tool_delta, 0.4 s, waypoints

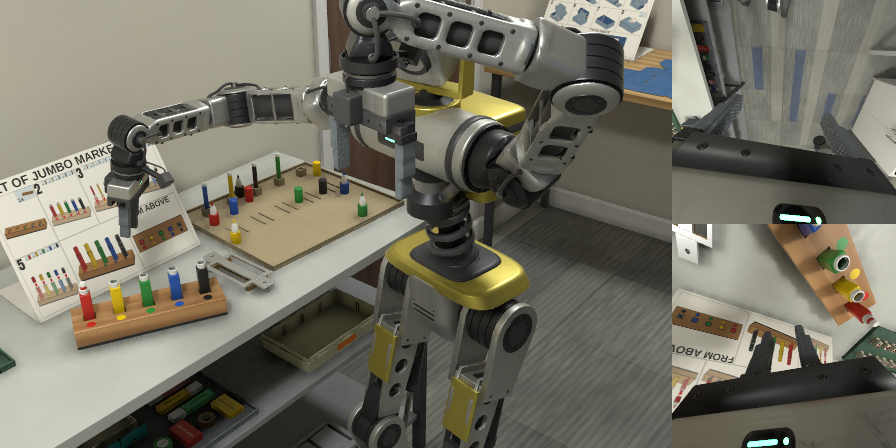R -458 767 1457, -16 99 2, -14 0 -99, 30. L 28 419 917, 0 100 0, 61 0 -79, 110. Base. Camera 935, -2 47 88, 100 4 0

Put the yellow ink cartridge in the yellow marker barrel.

R535355487506502532500 L500500500500500500500 B500500500
